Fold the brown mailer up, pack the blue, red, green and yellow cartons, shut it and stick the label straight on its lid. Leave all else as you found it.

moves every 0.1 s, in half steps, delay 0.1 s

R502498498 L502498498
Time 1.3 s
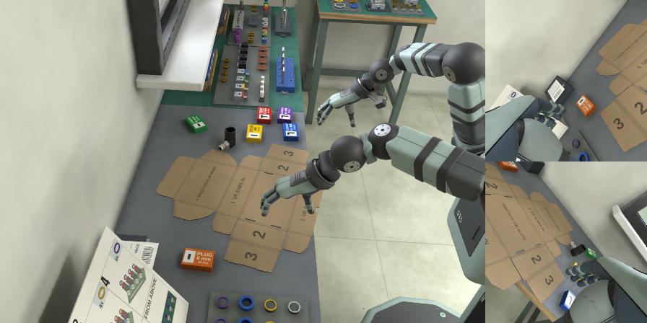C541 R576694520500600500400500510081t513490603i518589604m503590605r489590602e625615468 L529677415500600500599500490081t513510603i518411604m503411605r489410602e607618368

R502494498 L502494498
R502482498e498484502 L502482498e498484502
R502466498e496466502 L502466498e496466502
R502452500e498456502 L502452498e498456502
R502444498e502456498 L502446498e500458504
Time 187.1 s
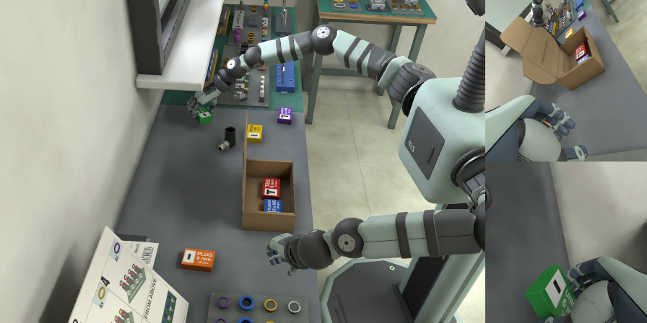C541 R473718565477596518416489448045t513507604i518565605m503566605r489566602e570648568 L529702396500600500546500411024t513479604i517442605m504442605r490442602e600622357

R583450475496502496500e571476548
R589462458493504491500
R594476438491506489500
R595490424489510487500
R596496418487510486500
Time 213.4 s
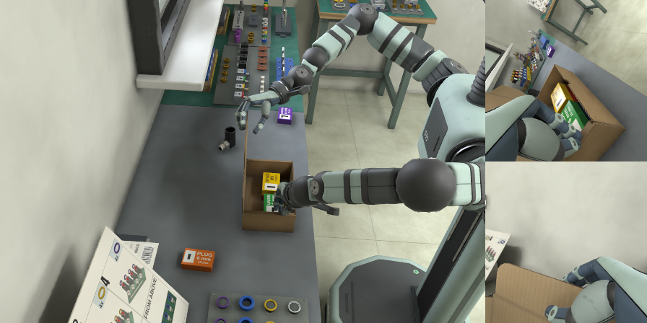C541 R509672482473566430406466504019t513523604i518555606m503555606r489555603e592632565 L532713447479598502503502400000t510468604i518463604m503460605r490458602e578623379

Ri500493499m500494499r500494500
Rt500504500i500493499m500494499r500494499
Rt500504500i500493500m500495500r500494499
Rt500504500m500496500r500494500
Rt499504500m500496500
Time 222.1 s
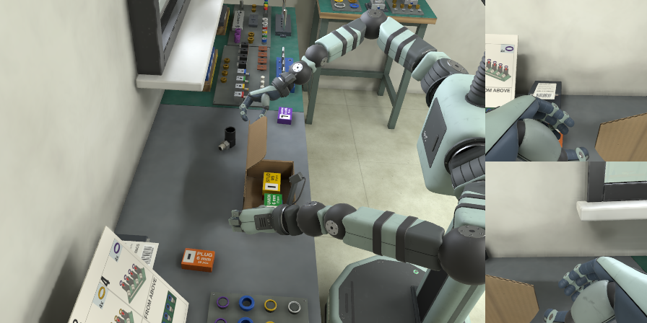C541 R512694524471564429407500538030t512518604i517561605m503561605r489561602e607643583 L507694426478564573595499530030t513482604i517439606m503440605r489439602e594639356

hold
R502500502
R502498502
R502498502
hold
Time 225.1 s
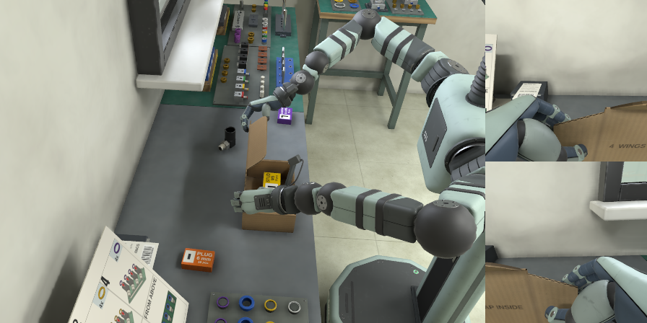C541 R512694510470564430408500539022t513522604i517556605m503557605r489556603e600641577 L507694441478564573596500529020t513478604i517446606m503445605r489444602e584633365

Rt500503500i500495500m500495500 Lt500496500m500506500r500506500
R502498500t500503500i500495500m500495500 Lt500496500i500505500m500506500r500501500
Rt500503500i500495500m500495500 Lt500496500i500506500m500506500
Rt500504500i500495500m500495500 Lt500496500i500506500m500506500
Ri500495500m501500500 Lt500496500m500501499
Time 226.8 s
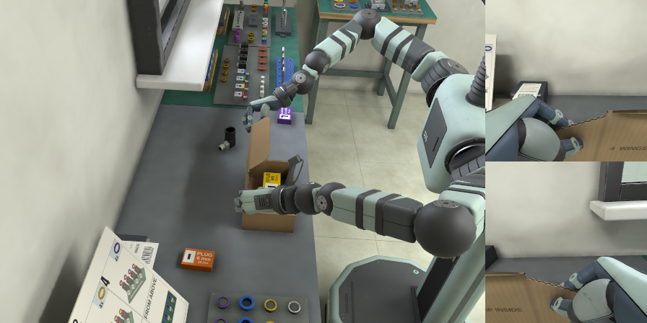C541 R512694510470564430408500539000t512532604i517543606m503548605r489554601e600641577 L507694441478564573596500529000t513469604i518459605m504455606r489449602e584633365

R508498501500504500500 L508498499500496500500
R514500500500508500500 L516498500500492500500
R520500498500514500500 L520500500500488500500
R523502497500516500500 L522500503500484500500
R525502493500518500500e494500495 L526502505500482500500t502491497i499504499
R525502489500520500500 L527502509500480500500
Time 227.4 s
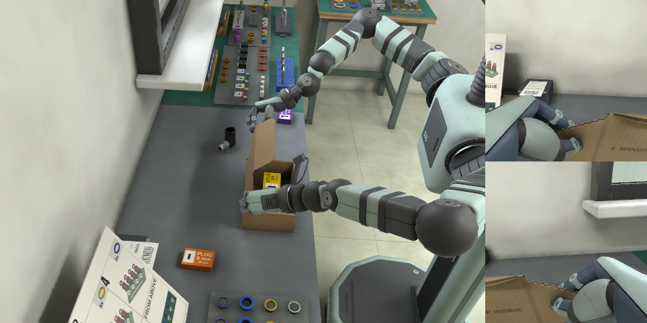C541 R515694509464564433412500547000t512533604i517542606m503548605r489554601e600640577 L510694441472565571593500537000t513470604i518459604m504455606r489449602e585632365

R526504485500520500500 L527502511500478500500
R524502481500520500500 L526502515500478500500
R521502476498522500500t504508498m500497499 L524502521500478498500t504491497m500507496
R517500474498522500500 L519502524500478498500
R516500470500520500500 L517502526500478500500t504493498i500506498
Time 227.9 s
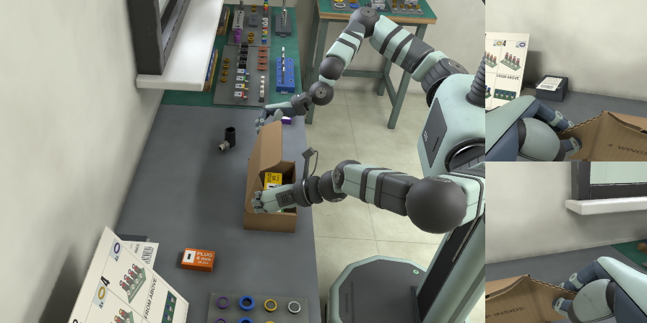C541 R520695507451565441423500564000t511535603i517544606m503549605r489555601e596637572 L515695443458565564584500554000t512468604i517458605m504455606r489449602e580626374

R512502467500520500500 L513502526500478500500m500505498
R508502467500520500500 L511502525500478498500
R506502468498520500500 L509502525500480498500t500492498m500501500
R502502468498514500500e470480428 L507502527502486500500
R499502470498506498500t499507498e483478442 L503502529502492500500e484502554
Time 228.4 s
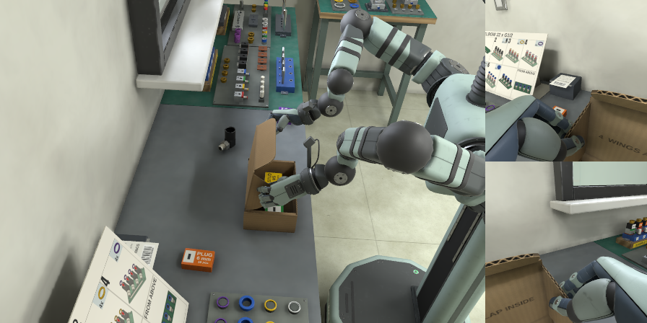C541 R522695503440564452437500578001t515533604i517547607m503546604r489554601e586633555 L518695447446565554571501570000t516469604i519454607m503458605r489450602e572617399

R497502470e490484461 L501502528t497493498i498511496
R497504471498498500500e493492471 L501504528
R497504473498496500500t497509496e495494477 L499504526t496492497m501504498
Re498492484 L499506522
R505508476 L506508519
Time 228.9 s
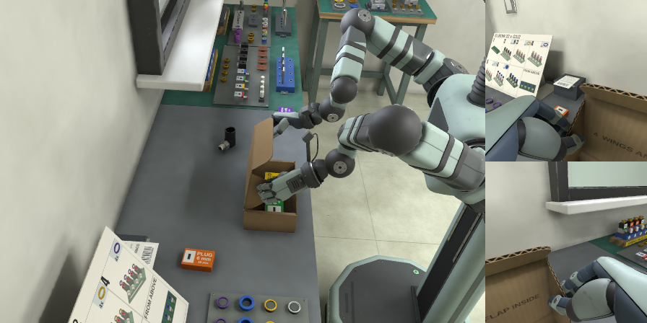C541 R521694500437565457442499582003t517533604i516551608m503547604r489554601e584628545 L518694450443565550567502574004t517468604i517449608m503454606r489450602e570616407

R513512477 L514512518
R519516478 L520516518
R523520478e496496485 L524520517e497500528
R525524479e497488475 L526526515e500496538
R525528479e497488470 L526528515e498502536
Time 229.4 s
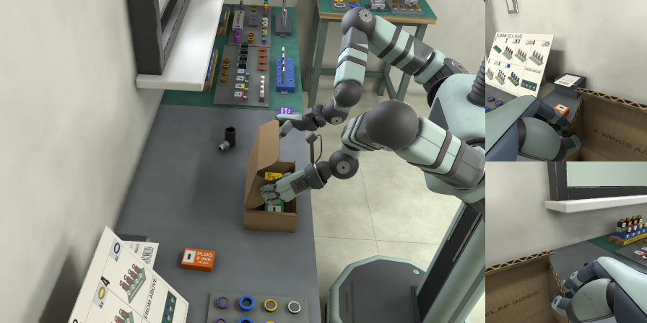C541 R525696500437564457442498582004t516534604i517553608m503548605r489554601e583626542 L521696450442565550567502574005t516468604i517448608m504452607r489450602e570616412

R522530480e497494471 L524530515e494508532
R518528482e497498477 L523530513e496508532
R514526482e496500481 L519528512e496506532
R512524483e496500483 L515524512e497506526
R508518485e497502492 L509518511e497504512
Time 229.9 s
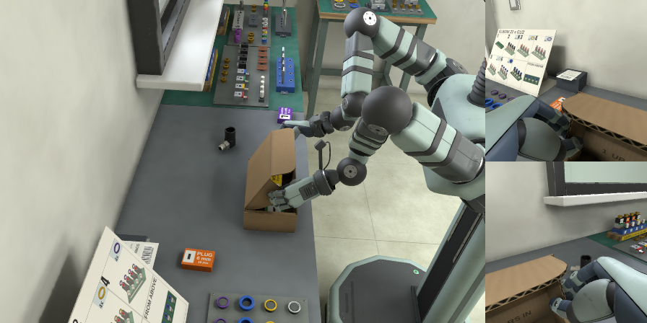C541 R530700499437564456442498581006t514532604i517554608m503547604r489554601e583623534 L526701450442564551567502574007t515469604i517447608m504452607r489450602e570616422

Rt500511497m501500500e498502502
hold
hold
hold
R499508488t500509498i500486497 L503508508t500490497
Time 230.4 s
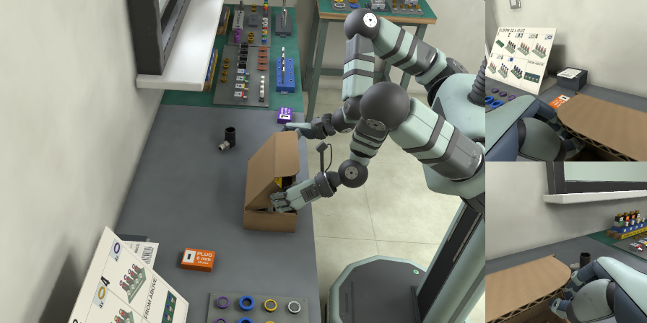C541 R531702499437564456442498581007t514531604i517554608m504548604r489554601e582623532 L527702450442564551567502574008t514470604i517447608m504452607r489450602e570616425

R501508492t500503499i500495499 L504508504
R501508494t500500499i500501500 L502508502
R500508496t500500499m500501500r500501500 L502508502
R500506498t500500499i499501500m500502500r500502500 L502506502
R500504502t499500500i500501500 L502506502
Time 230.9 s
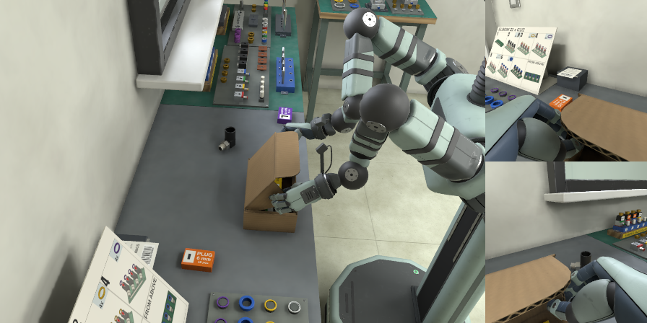C541 R531702499438564455441499581010t515529604i517555608m504548604r489555601e583623533 L527702449443564551568502573006t514470604i517448608m504453607r489450602e570616424

R500504502t499498500i499505500m500504500r500504500 L502506502t502490497m500505498
R506502503t499493500i500507498m500507500r500507500 L504506500
R522500505t498488500i500512496m500510501r500510501e505488491
R539498511500498498500t498492500i501511495e512474479 L504504502
R545494527502490496500t499497500i501503497m499504500r500503500e523472527
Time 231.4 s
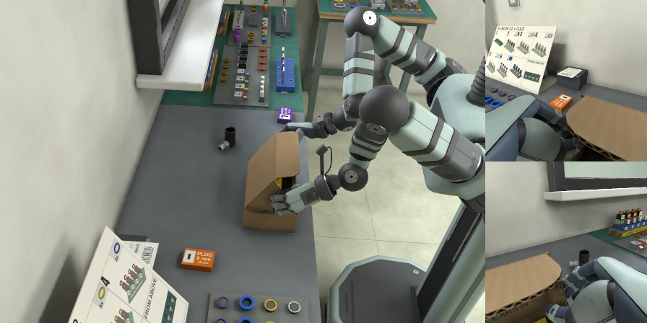C541 R533703500439564454440500580026t513521604i517561606m504557605r489564602e583622534 L527702448443564552568501573005t515469604i517450607m504454606r489450602e570616422

R537490549507482495500i501496500m499501500e539478601
R523484561507476493500r500498500e565484648
R511480562507474491500i500495501r500498500e591490655
R502472555509474493500r500497500e600496632 L504504504
R484446532509476495500r500497500e587484581
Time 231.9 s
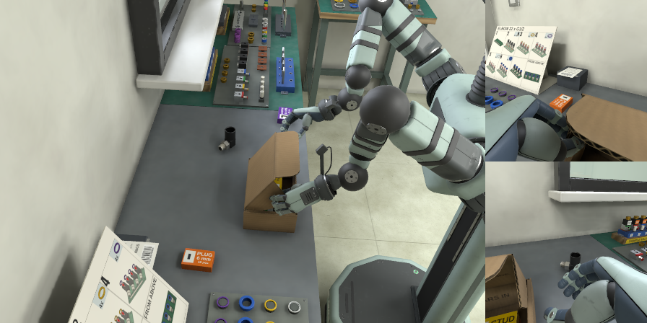C541 R540699513452570448427501568027t513520604i518560605m503559605r489564602e597616558 L527702448443564552568501573004t515469604i517450607m504454606r489450602e570616422

R465416508509478495500r500497500
R453402489509482493500r500497500
R452404476507482491500
R461430453502472484500
R472460430495462477500
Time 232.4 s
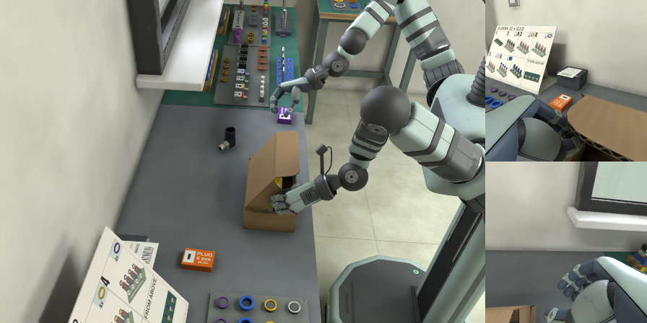C541 R531678512467576444415502552026t513520604i518559605m503559605r489560602e613608566 L527702448444564552568501573004t516469604i517450607m504454606r489450602e570616422

R481486419493456473500
R488500416491454473500
R492504414491454473500
R493506417491456473500
R496504445494472483500
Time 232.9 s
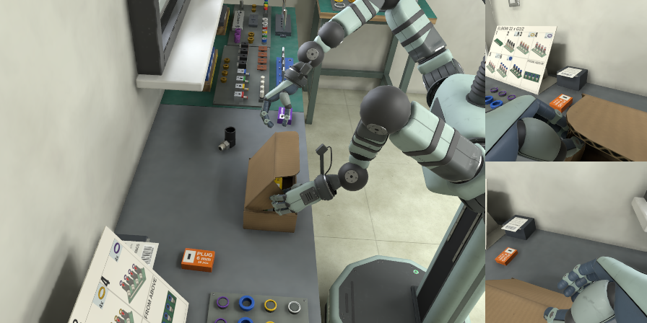C541 R528675490511575435405527514026t513520604i518559605m503559605r489559602e603610558 L527702448444564552568501573004t516469604i517450607m504454606r489450602e570616422

R500502480497490494500
R504498498 Li500512496m500503499
hold
Rt500498500i500502500m500502500r500502500
R508506497501500508500t500495500i500506500m500505500r500505500
